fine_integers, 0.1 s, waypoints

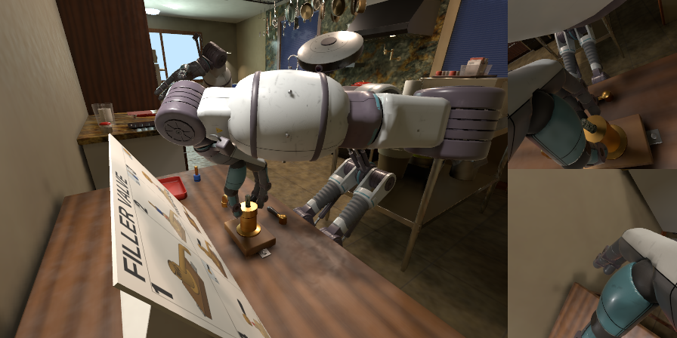R 751 -231 333, 62 69 -36, 54 -72 -44, 119, tips 21 -14 152, 30 130 154, 6 130 155. L 695 339 92, 0 0 -100, 94 33 0, 39, tips 22 -28 153, 34 -88 155, 9 -88 154. Camera 886 757 375, -41 -82 -39, -89 45 -1
75139,-23087,33346,-21089,-3639,-11498,11900,2128,-1357,15191,2995,12958,15361,573,13025,15452,69516,33898,9219,-18124,-25629,61,3936,2186,-2810,15342,3381,-8813,15508,886,-8758,15435

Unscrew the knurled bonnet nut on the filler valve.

75160,-23025,33302,-21061,-3720,-11478,11900,2125,-1353,15192,2996,12954,15362,572,13023,15453,69399,34013,9166,-8352,-30177,-5,2184,2302,-4751,14901,3265,-7733,15257,811,-7839,15163
